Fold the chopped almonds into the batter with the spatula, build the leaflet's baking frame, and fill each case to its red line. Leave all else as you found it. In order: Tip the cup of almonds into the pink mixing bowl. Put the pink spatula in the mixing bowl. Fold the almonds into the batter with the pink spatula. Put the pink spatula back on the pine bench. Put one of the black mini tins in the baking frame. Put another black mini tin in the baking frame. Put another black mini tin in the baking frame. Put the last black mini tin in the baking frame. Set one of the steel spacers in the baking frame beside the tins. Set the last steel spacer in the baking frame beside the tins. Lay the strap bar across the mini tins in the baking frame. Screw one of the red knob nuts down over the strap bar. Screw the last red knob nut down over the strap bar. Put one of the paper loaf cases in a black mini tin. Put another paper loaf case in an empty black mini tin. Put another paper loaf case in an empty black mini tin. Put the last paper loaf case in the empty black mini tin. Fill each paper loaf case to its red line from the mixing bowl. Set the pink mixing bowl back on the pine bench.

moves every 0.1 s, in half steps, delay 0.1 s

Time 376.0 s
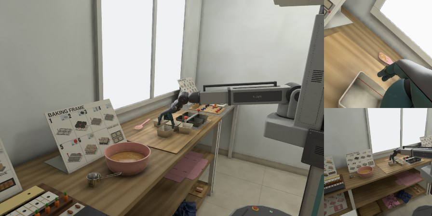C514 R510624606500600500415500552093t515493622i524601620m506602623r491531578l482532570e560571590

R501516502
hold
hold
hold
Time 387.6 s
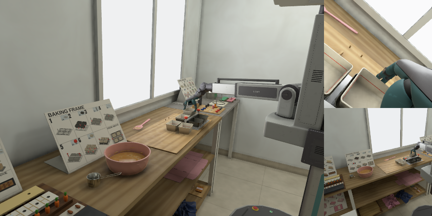C514 R562619702500600500413500550078t515500622i524594622m506593623r492530571l483531563e603566672

hold
hold
hold
R498500501
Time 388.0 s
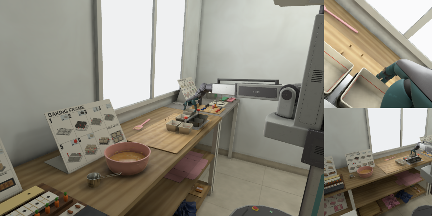C514 R562619702500600500413499550078t515500622i524594622m506593623r492530571l483531563e603566672

hold
hold
hold
R499504503499498503500
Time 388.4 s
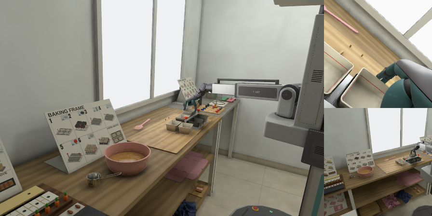C514 R562619702500600500413499550078t515500622i524594622m506593623r492530571l483531563e603566672

R500510504499498507500
R500514504499498507500
R502514504
hold
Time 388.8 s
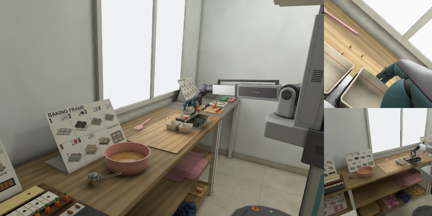C514 R562621703496600500413496548078t515500622i524594622m506593623r492530571l483531563e605569673

R501504502498500501500
hold
hold
R500498500t501504500i499498500m500497500
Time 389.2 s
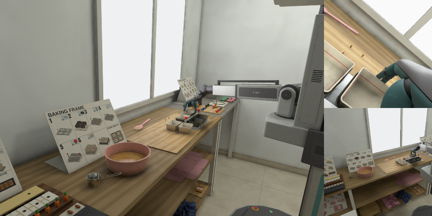C514 R562622703495600499413496548078t515500622i524594622m506593623r492530571l483531563e605569673

Rt500501500i500499500m500499500r500500499
R498496501t500499500i500501500m500501500r500500501l500500501
R498492501r499500500l499500500
R501472502t500499500i500501500m500501500r500500499l501500500
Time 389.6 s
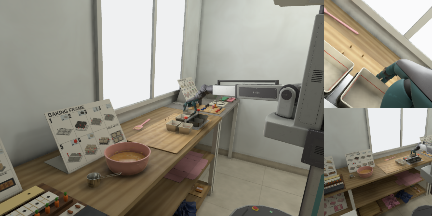C514 R562621703495600499413496548080t516499622i524595622m506594623r492530572l482531564e605569673

R498454496t500499500i500501500m500501500r500500499l501500500
R488452468t500497500i500503499m500503500l501500500
R473464435502500499500t500493500i500506498m500508500r500500502l500500502
R462480412t500492500i500508498m500510500r500501503l500500504
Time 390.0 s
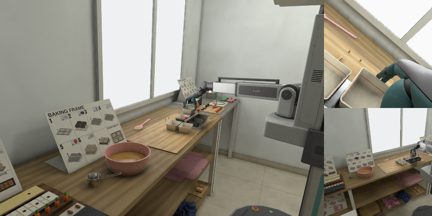C514 R560612698495600499413496549085t515497622i524597621m506596623r492530572l483531563e603561667

R457492401499500498500l500501506
R455500397499498498500r500501503l500501505
R455502397r500500502l500501502
R455502397499500498500r500500502l500501502
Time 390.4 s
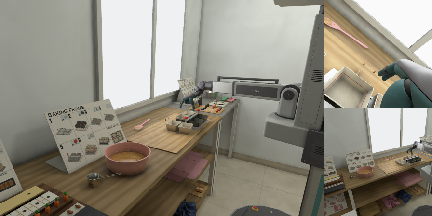C514 R552611679497600500412497548093t515490622i524603619m507605623r492531576l482531568e597560652

R455500397499500498500l500501502
R455500397
R457500396499500498500
R457502396
